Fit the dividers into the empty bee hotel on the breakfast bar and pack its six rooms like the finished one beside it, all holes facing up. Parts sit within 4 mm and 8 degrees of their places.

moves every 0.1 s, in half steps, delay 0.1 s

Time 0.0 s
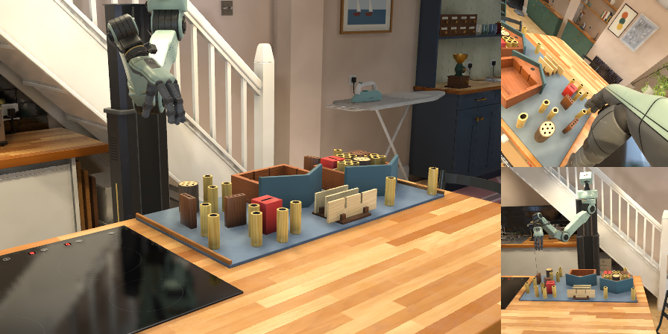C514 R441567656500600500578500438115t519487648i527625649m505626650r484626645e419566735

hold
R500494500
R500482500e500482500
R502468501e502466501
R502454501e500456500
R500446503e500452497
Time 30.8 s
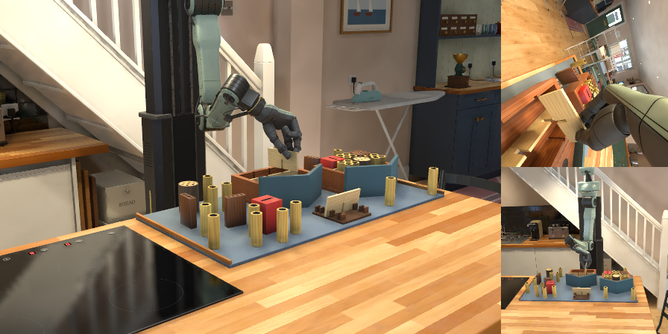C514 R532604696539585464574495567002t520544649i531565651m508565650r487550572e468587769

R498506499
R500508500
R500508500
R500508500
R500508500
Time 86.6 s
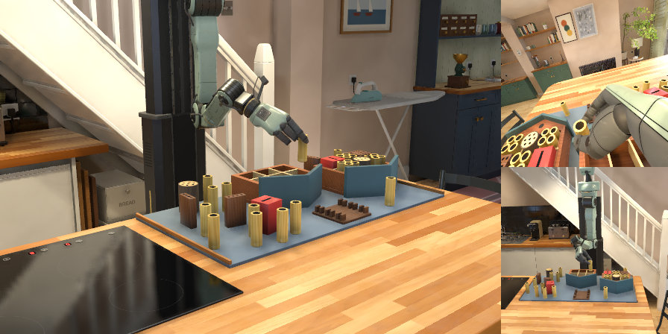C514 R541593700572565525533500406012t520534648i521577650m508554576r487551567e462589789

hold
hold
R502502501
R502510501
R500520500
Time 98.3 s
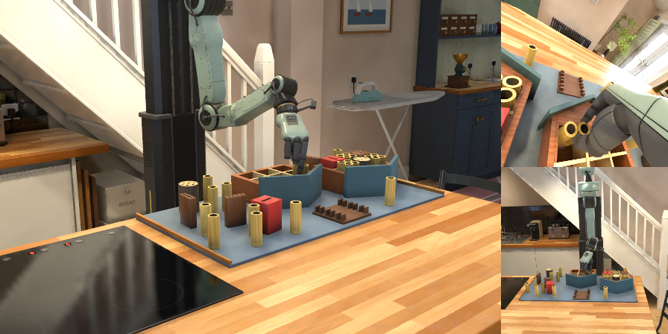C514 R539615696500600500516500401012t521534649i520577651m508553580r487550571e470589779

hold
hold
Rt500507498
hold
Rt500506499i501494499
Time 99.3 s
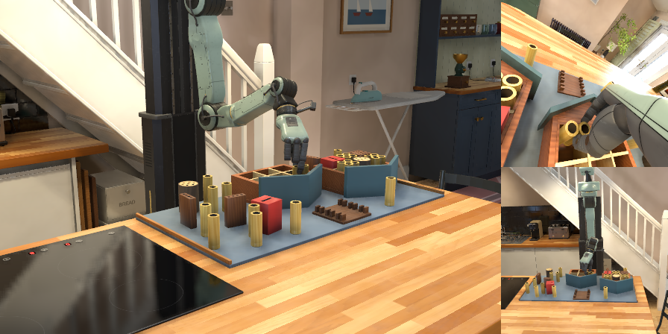C514 R539615696500600500516500401014t521533649i520579651m508553580r487550571e470589779

Rt500497500i500503500
Rt499496500i499505499m500500502r500499502
Rt499498500i499503499m500501504r500499505
Rt499500499i500500499m500502505r500499506
R500498500m500500503r500499505
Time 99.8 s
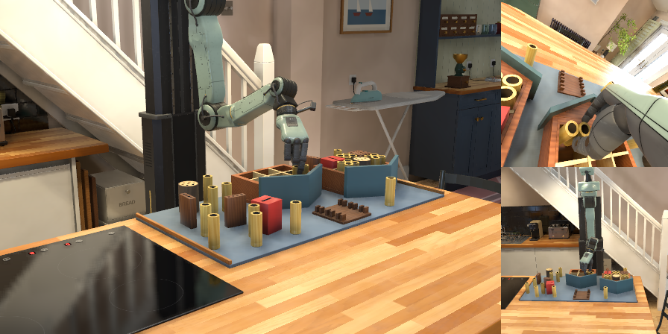C514 R539615696500600500516500401019t520530649i520583650m508554583r487549576e470589779

R500488500t499501500m500500503r500499503
R498476499
R496462495501502498500m500500503r500500501
R491454488t500498500i499502500
R481466470499504497500t500494500i499505500
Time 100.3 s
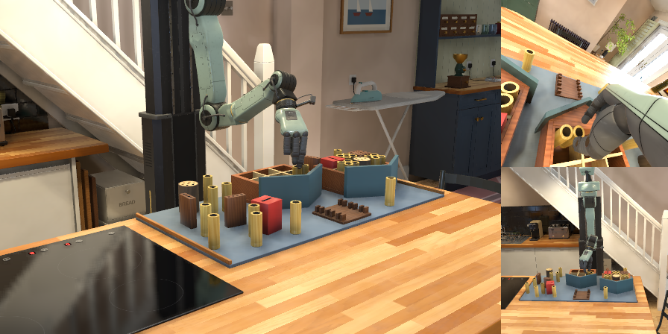C514 R538607694501600500515500401018t519531649i520582650m508554587r487548579e472588777

R470484453500506496500i499505500m500499502
R456496433500508496500
R449500419500510493500
R443500413498512492500
R440500411496514491500
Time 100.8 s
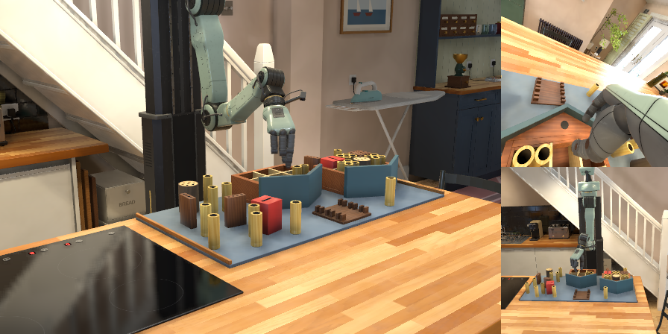C514 R524605673508600499506499400026t519525649i519587650m508553589r487548579e473587770

R439498408497514489500
R439500408497514489500
R439500408496514491500
R441500409498514492500
R442500408498516492500
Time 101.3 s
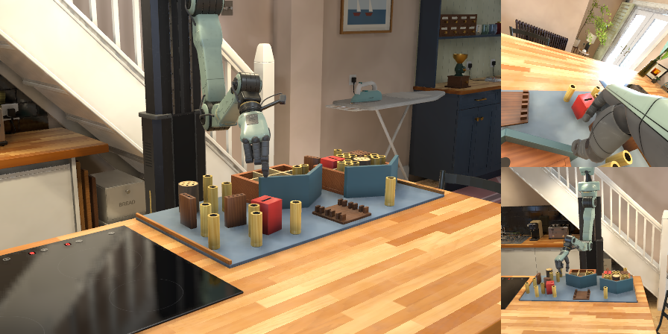C514 R509605650517599497494498400026t519525649i519587650m508553589r487548579e472584757

R439500408496516491500
R441500409497514489500
R441500409497514489500
R441500409496514491500
R441500409496514491500
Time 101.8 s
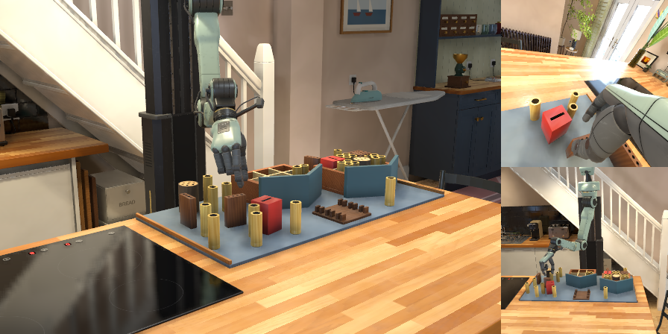C514 R493605625526596494481499402026t519525649i519587650m508553589r487548579e469578740

R442500408496514491500
R441500409498514492500
R443500413498514492500
R448500416497512493500
R458500432496510495500
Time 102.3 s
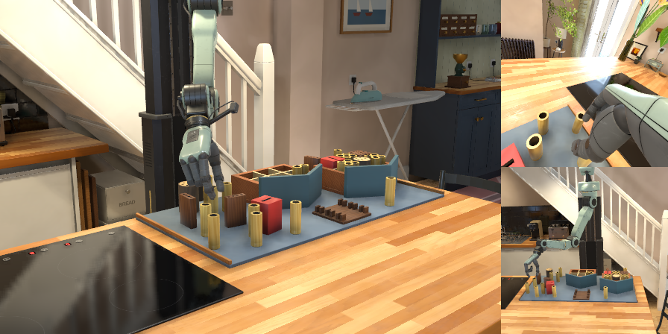C514 R477605600533594490469500405026t519525649i519587650m508553589r487548579e463566721

R468502450498508496500
R483510471
R494514487498502499500
R499514497
R501508498
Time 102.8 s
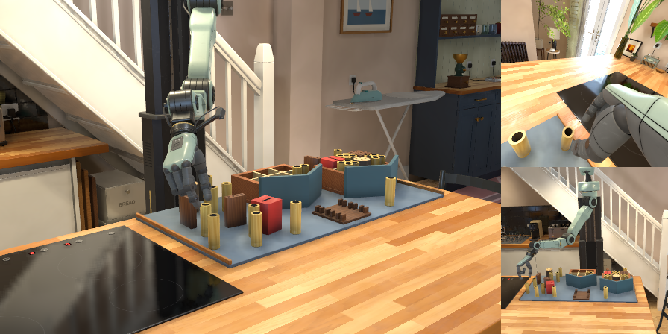C514 R472608592535593488466500406026t519525649i519587650m508553589r487548579e461561715

hold
hold
hold
R500500500500502500500
hold
R503504499t500504500i500496500
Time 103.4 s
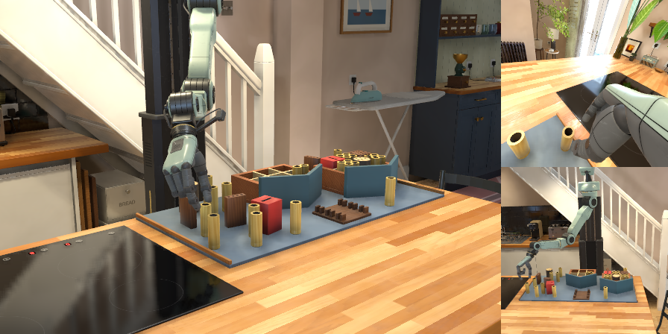C514 R472608592535593487465500406026t519525649i519587650m508553589r487548579e461561715

R508512498t500506499
R515520495t501508499i501495499m500500497r500500497
R519524493t500501500i500498500m500500501r500500501
R519526493t500502500i500497500m499500500r500500501
R518524494t500498500i500501500m500500502
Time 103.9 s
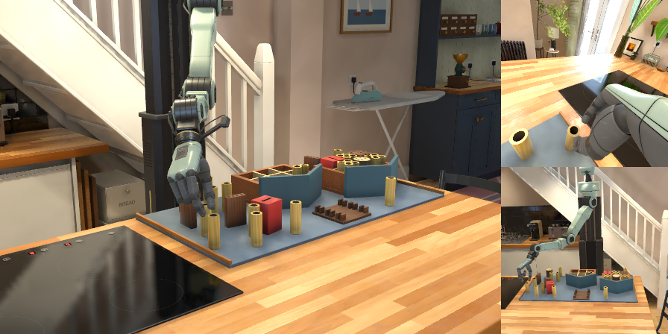C514 R476614590535593487465500406018t520531648i520583650m508552589r487548579e463559714

R515522495m500500501
R512518496i500501500
R508512498
hold
R500500500
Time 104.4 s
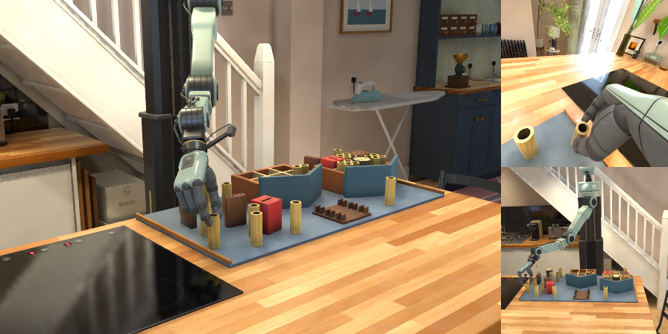C514 R479618589535593487465500406019t520530648i520583650m508552590r487549580e464558712

Rt500501500i500499500
Rt500504500i500496500
hold
Rt500503500i500496500
Rt500503500i501496500
Ri501495500
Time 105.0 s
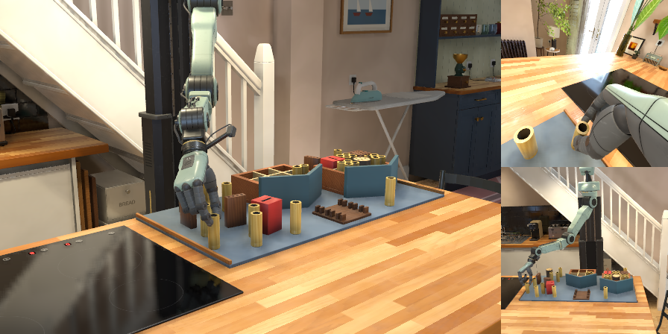C514 R479618589535593487465500406013t520533648i521579650m508552590r487549580e464558712

Rt500501500i500498500
Rt500504499i500496499m500500497r500500497
R500498500m500499496r500500496
R500490500t500506499i500494499
R502476501m500500496r500500497
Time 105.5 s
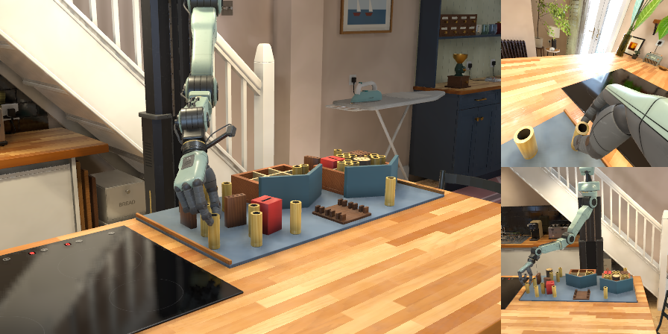C514 R479616589535593487465500406012t520534648i520578650m508552586r487549576e464558712

R501454503i501495499m500500496r500500497
R503432507m500500496r500501497
R508416517
R516412531m500501498r500501498
R527424552
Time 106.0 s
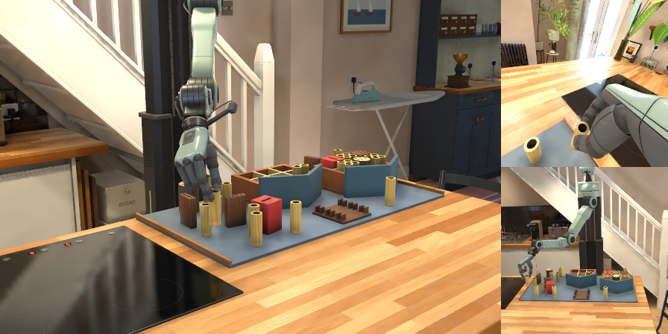C514 R480598593535593486465500407012t520534649i521578650m508552581r487550572e465561716

R534442568
R541464579
R544482588
R547494595
R549500596
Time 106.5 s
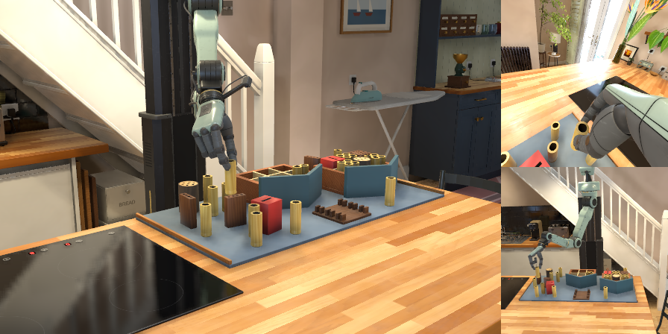C514 R492589618535593486464499407012t520534649i521578650m508553581r487550571e469573731

R547502595
R547502595
R547502595
R549502596
R549502596
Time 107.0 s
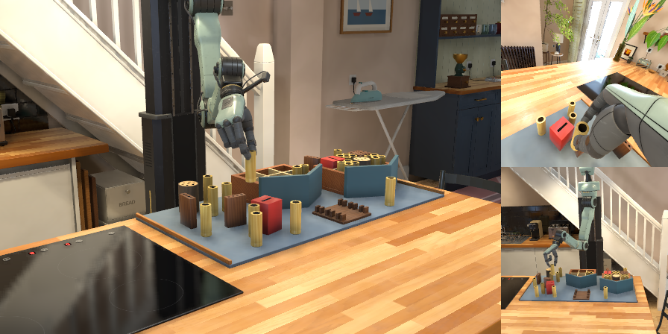C514 R505589644535593486464499407012t520534649i521578650m508553581r487550571e472582750

R547504595
R547504595
R547502595
R547502595
R549502596
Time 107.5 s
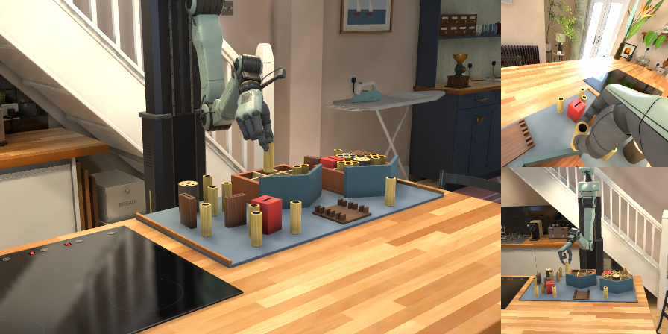C514 R516589667535593486464499407012t520534649i521578650m508553581r487550571e472587768

R549502596
R547502595
R546502594
R544502588
R538504575
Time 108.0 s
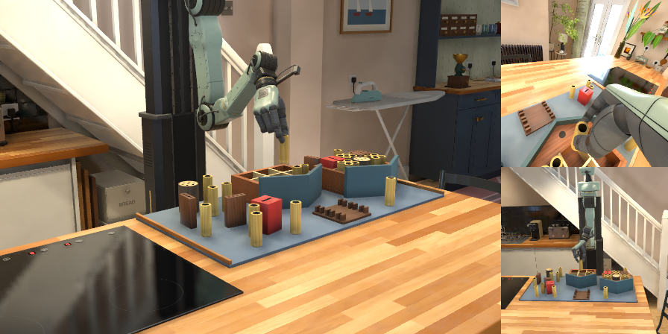C514 R529589693535593486464499407012t520534649i521578650m508553581r487550571e468589780

R532504559t501505499m500500499
R519508538
R510512518
R505512508
R502508504
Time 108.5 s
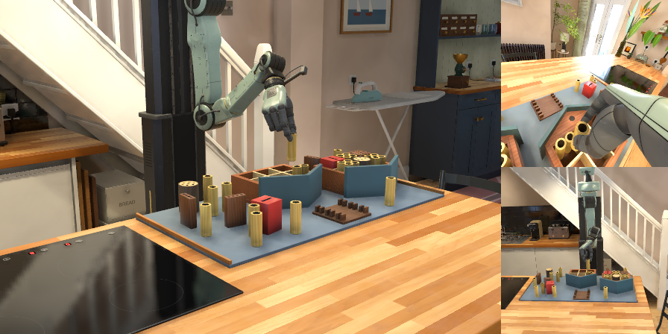C514 R534591702535593487465500406012t520534649i521578650m508553580r487550571e465589784

hold
hold
hold
R498510499
R497520501
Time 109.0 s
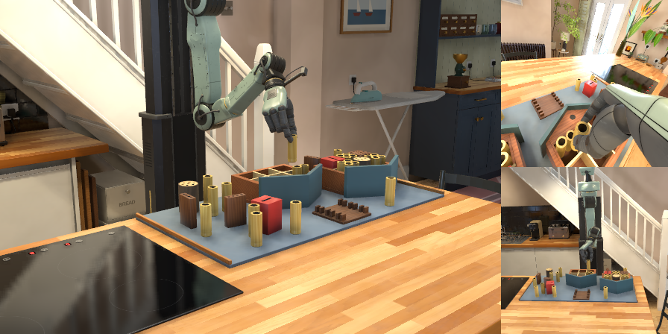C514 R534592702535593487465500406012t520534649i521578650m508553580r487550571e465589784

R499530502
R500536500
R501540498
R502542497
R498542496
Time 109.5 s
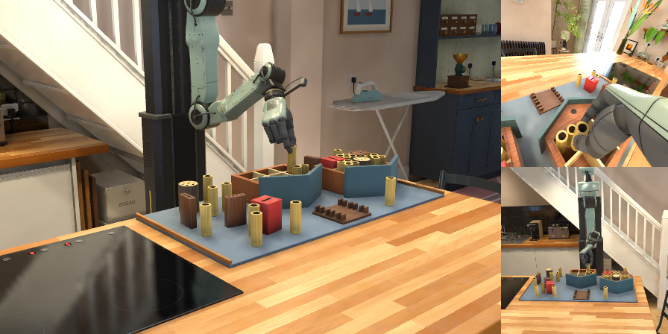C514 R534604702535593487465500406012t520534649i521578650m508553580r487550571e460589787

R495544497
R494544499
R496540500
R498530499
R498520499
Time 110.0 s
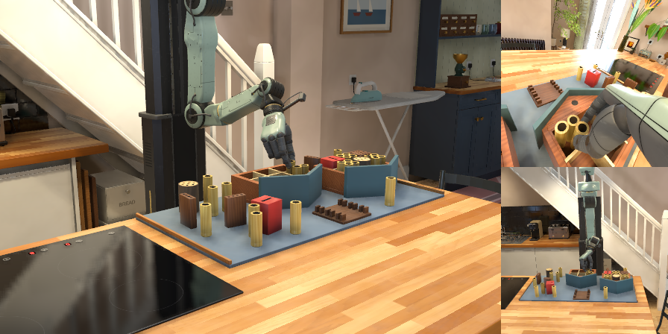C514 R533614702535593487465500406012t520534649i521578650m508553580r487550571e456589791

R500512500
R500506500
hold
hold
R500502500t500503499i500498499
Rt499500500i500500501
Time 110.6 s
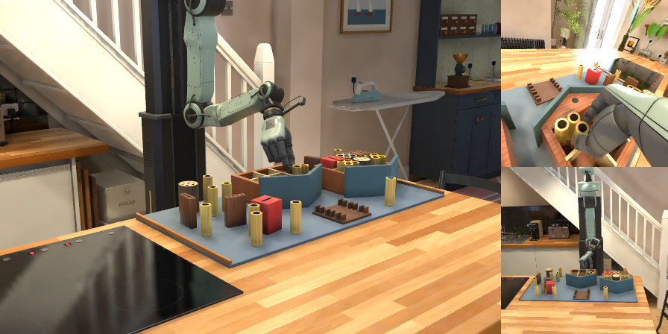C514 R533615702535593487465500406013t520534649i521578650m508553580r487550571e456589791

Rt500499500i500501500
hold
Rt500499500i500501499
Rt500498500
Rt500498500i499502500
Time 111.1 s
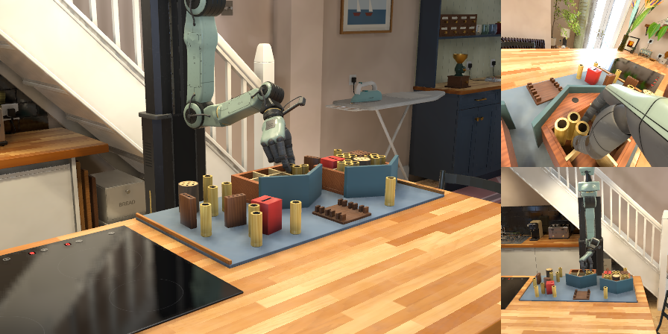C514 R533615702535593487465500406016t520531649i521580650m508553580r487550571e456589791

Rt500499500m500500502r500499502
R500494500m500501504r500499505
R500482500m500501505r500499506
R499468497499498502500m499501504r500500505
R498456492498494503500r500500503
R494458475498490503500t500497500i500503500m500500503r500500502
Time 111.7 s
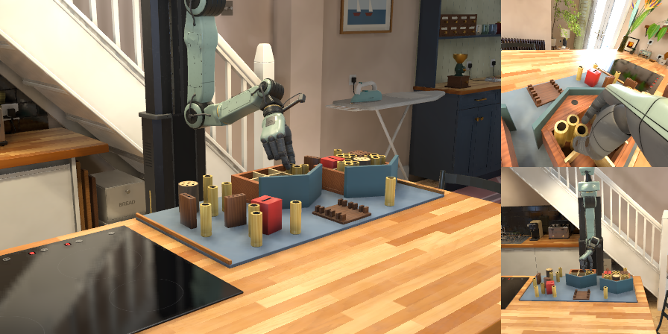C514 R532610701534593487466499406017t520531649i520581650m508554585r487549578e458589790

R488474455500488504500t499494500i499506500
R480490434500484507500m500500502
R475498414499476509500t500496500m500500502
R471500402498472511500m500499502
R468498396495470511500i500501500
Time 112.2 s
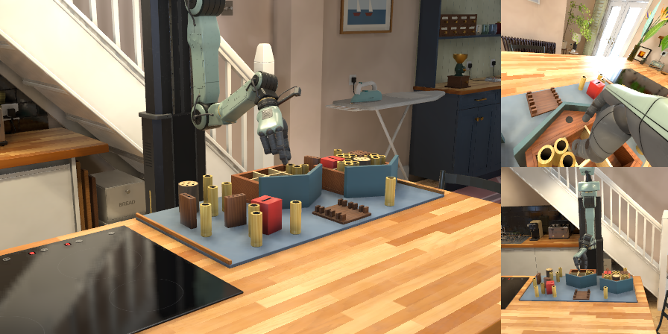C514 R527606684530595492483497401026t519525649i519587650m508554588r487549579e466589781

R468498396495468511500
R468498396496466514500
R469500394496466514500
R469500394496466514500
R469500394497466512500
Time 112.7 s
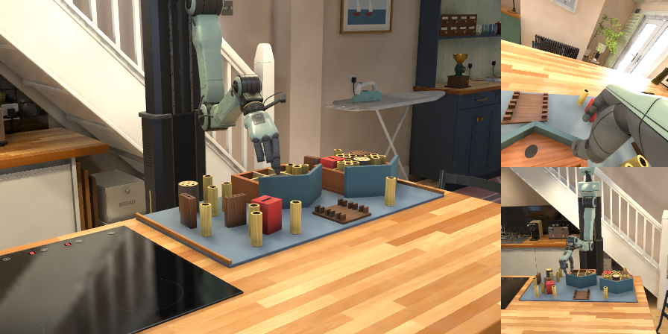C514 R517605653519598499519495402027t520524649i519588650m508553589r487549579e472585758

R469498394497466512500
R470498397496466514500
R470498397496468514500
R470500400495470511500
R473500406496474510500
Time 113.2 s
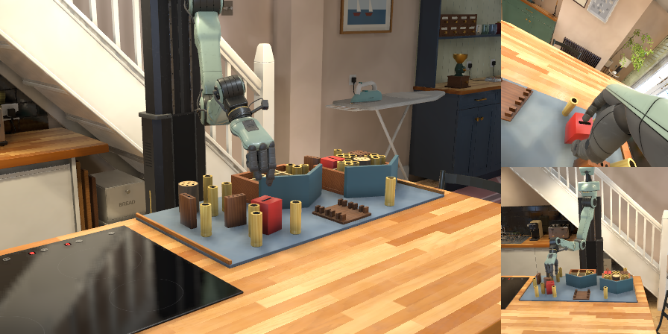C514 R508605624507600501550497413027t520524649i519588650m508553589r487549579e472572729

R476500417498478508500
R481500432498482508500
R485506451497486505500
R493512472498492503500
R499514490499496502500
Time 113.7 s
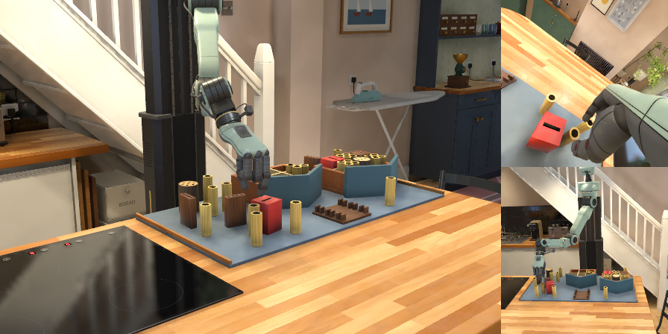C514 R503606608501600500562500422027t520524649i519588650m508553589r487549579e470558713

R501512498499498502500
R501506498
hold
hold
hold
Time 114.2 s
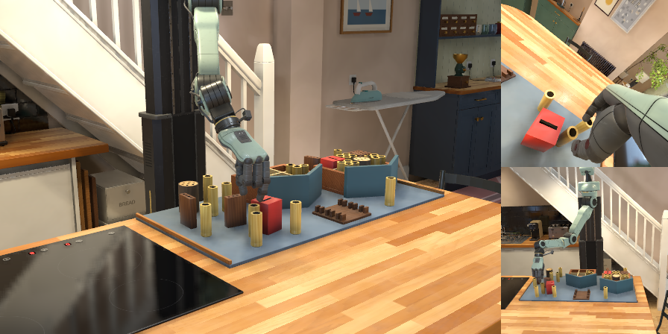C514 R503608607500600500563500423027t520524649i519588650m508553589r487549579e471558712

R502508501t500503500i500496500
R503516502t500502500
R504522505t500506499i501493499m500500497r500500498
R506526506t500502500i500498500m500500501r500500501
R507528504t500502500i500497500m500500501r500500501
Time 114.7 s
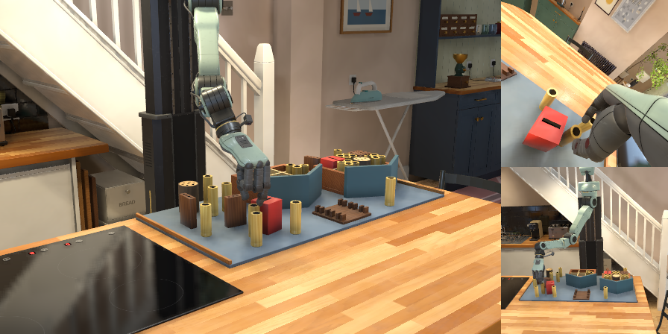C514 R504613608500600500563500423019t520529648i520582650m508553588r487549578e471559713

R505526503t500503499i500496499m500500498r500500498
R502520504t500501500i500501500m500500501r500500501
R502516504r500500501
hold
R502502501
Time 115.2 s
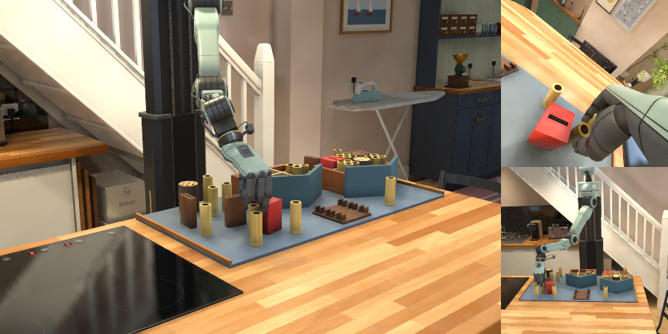C514 R504618608500600500563500423019t520530648i520583650m508552590r487549580e471559714

Rt500501500i500498500
Rt500504500i501494500
Rt500504500
Rt500504500i501494500
Rt500503500i500495500
Rt500502500i500497499m500500499r500500499
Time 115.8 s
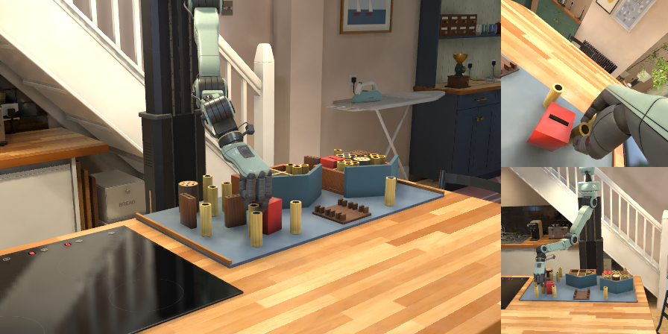C514 R505618608500600500563500423013t520533649i521578651m508552590r487549580e471559714

R500498500t500504499i500495498m500500496r500500496
R500490500
R500476500t500507499i501494499m500500496r500500496
R500456500500498500500m500500496r500500497
R500436500m500500496r500500497
